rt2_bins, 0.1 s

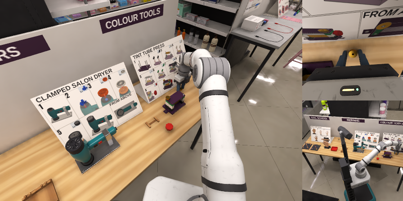R 738 155 15, -1 0 -100, 83 -57 0, 35. Base. Camera 1 170 669, 65 17 -74, 25 -97 0

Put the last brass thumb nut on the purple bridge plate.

0 128 128 128 128 128 128 222 128 128 128
